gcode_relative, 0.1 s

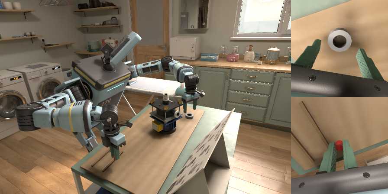R 467 -385 85, 0 0 -100, 98 -20 0, 14. L 609 215 70, 0 1 -100, -49 -87 -1, 72. Base. Camera 931 -845 633, -49 78 -39, 86 52 -5

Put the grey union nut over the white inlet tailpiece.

T1 G91 G1 X3.1 Y23.8 Z11.7 A0.0 B-0.1 C1.3 S6.7
